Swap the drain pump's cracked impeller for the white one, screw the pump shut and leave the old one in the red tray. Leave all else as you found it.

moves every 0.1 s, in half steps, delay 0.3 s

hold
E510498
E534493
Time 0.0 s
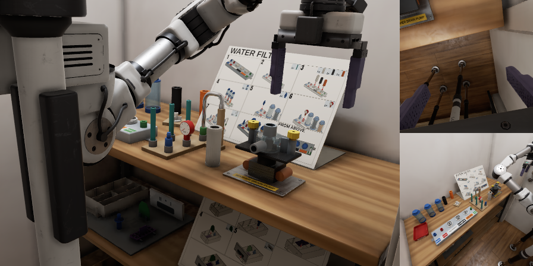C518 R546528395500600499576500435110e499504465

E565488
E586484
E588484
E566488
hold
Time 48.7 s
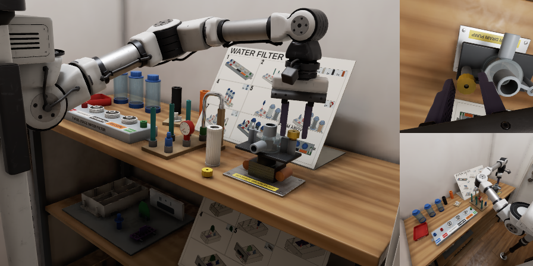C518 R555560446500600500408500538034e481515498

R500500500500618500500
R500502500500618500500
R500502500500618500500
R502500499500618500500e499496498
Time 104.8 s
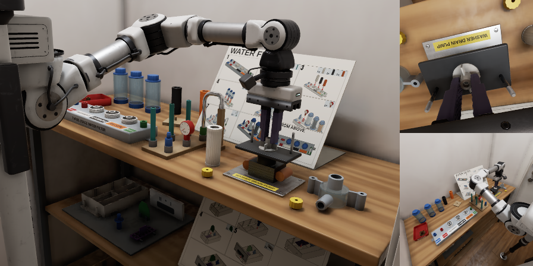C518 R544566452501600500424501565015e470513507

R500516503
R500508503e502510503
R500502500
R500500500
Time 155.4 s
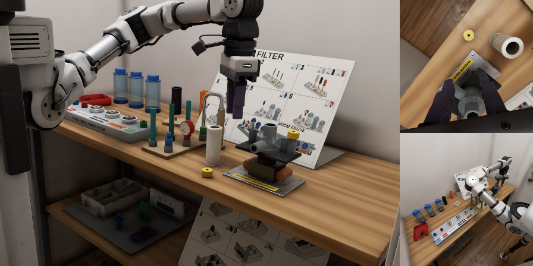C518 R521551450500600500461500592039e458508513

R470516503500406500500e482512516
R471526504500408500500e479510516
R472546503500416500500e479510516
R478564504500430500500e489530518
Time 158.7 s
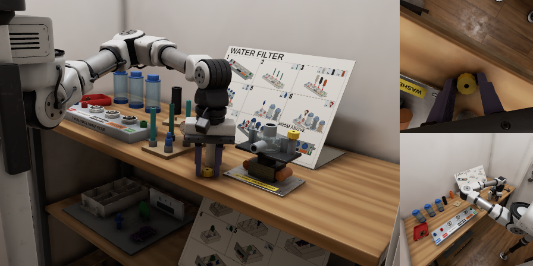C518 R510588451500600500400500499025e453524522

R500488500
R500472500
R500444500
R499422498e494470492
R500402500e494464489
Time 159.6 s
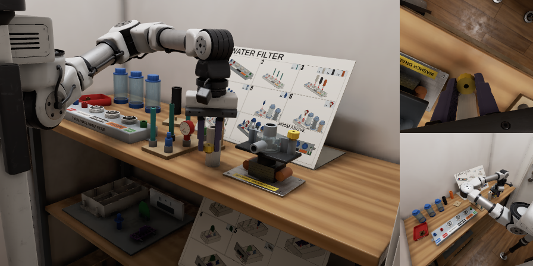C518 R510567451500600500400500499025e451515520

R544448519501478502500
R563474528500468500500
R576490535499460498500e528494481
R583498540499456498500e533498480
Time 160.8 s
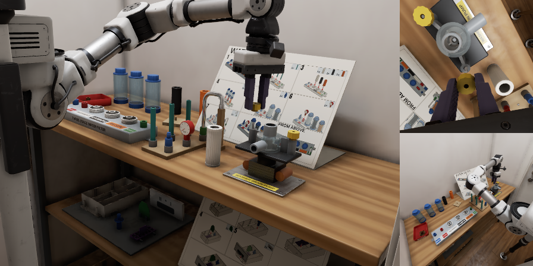C518 R536550463500600500411500454025e460506511

R500508500500490500500
R500516500500482500500
R500524500500474500500
R500526500500472500500
R500524500499480498500
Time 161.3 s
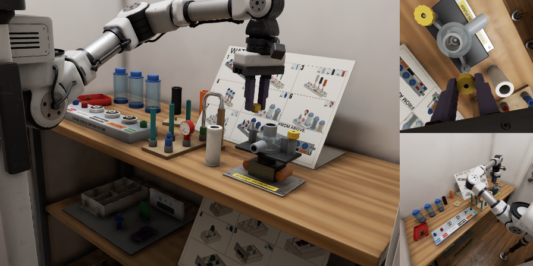C518 R536551463500600500414500449025e460506511

R498522501499490498500
R498520501
R500518500
R502516499
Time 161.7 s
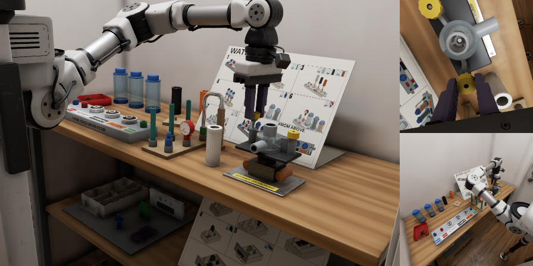C518 R536556463500600500422500437025e459506512

R500514500500504500500
R500510500500528500500
R500504500500556500500
R500504500500586500500
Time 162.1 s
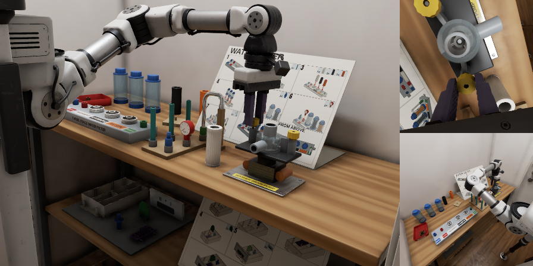C518 R536560463500600500422500438025e459508513

R500504500500606500500
R500504500500616500500e514542509
R500504500500616500500
R500504500500616500500
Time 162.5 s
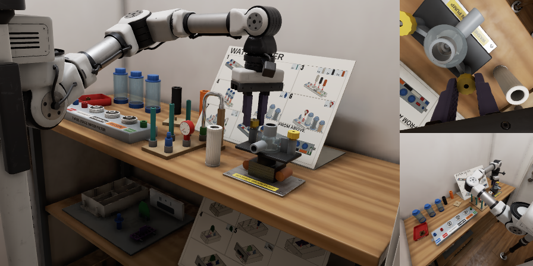C518 R536560463500600500401500486025e461512514

R500504500500618500500
R500504500500618500500
R500504500500618500500e501504502
R500504500500618500500
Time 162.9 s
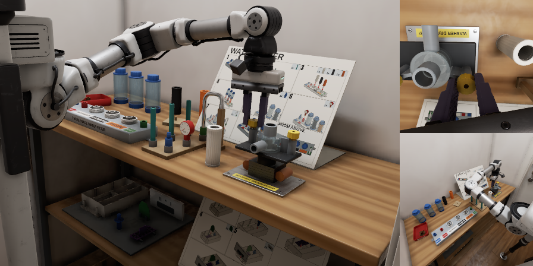C518 R536560463500600500422500562025e463519515

R498504501500618500500e501506502
R498504501500618500500e498502501
R498504501500618500500
R498504501500618500500e497496500
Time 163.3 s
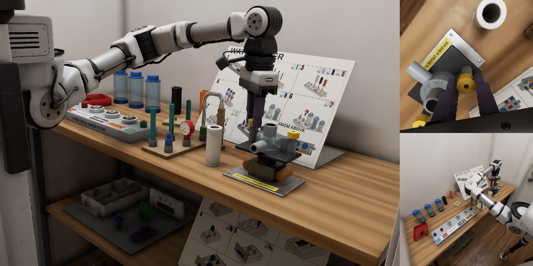C518 R536560463500600500492500600025e464521515

R498504501500618500500e497494500
R498504501500616500500
R498504501500616500500e501504502
R498504501500618500500e497496500
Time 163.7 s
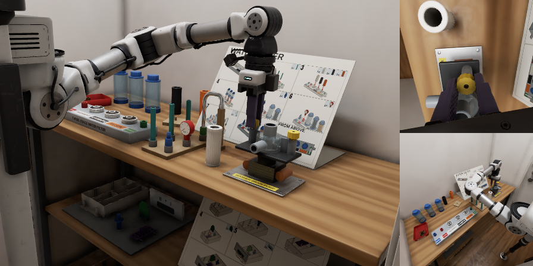C518 R536560463500600500560500580025e464521515

R498504501500618500500
R498504501500618500500e498502501
R498504501500616500500e498498501
R500504503500616500500
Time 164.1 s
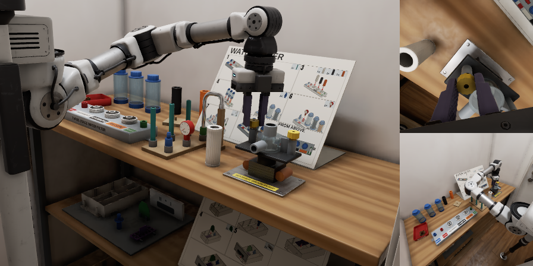C518 R536560463500600500600500501025e464521515

R501504502500618500500e498500501
R501504502500618500500e497496500
R501504502500616500500
R501504502500608500500e498500501
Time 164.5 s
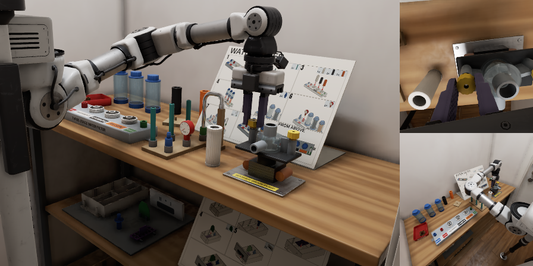C518 R536560463500600500569500428025e464521515

R500504500500594500510e496492501
R500504500500560500500
R500504500500526500500
hold
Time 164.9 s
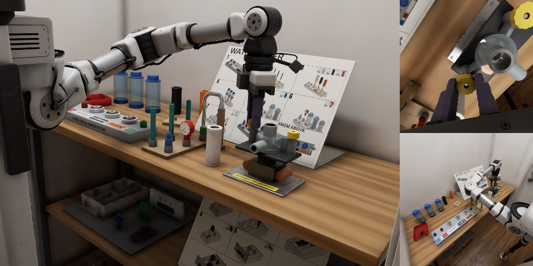C518 R536560463500600500502500400025e463520515

R501498502500502500500
hold
R500500500
hold
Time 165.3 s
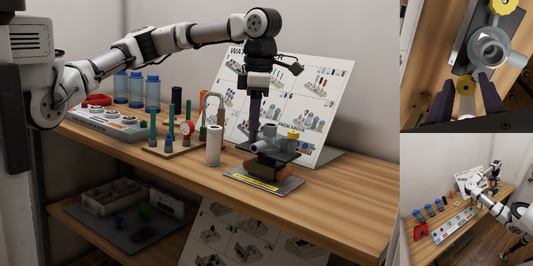C518 R536561463500600500490500401035e463521515

hold
hold
R500500500500472500500
R500500500500440500500
R500498500500412500500
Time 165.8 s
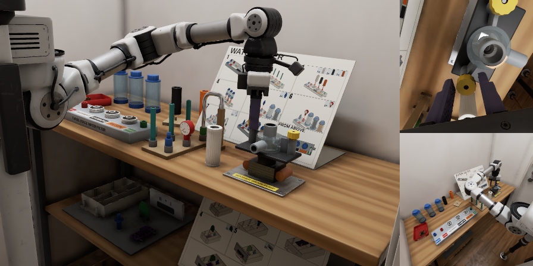C518 R536561463500600500490500401035e463521515

R500500500500394500500
R500500500500384500500
R500500500500382500500
R499498498500382500500e495484496
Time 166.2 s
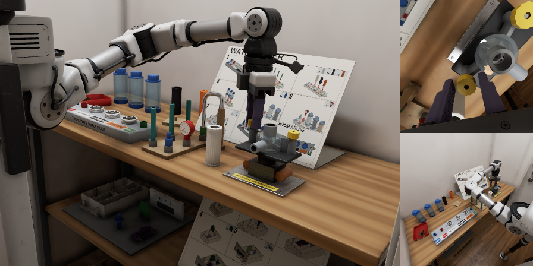C518 R536560463500600500534500406035e462516515

R500500500500382500500e496490498
R500500500500382500500e498502501
R500500500500380500500e498500501
R500500500500380500500e497496500
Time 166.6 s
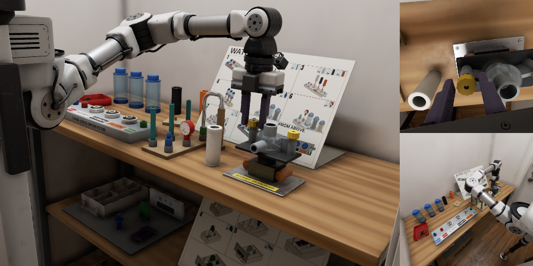C518 R536560463500600500588500453035e461512514

R500500500500382500500e498500501
R500498500502382499500e497496500
R500500500502382499500e501506502
R500500500500382500500
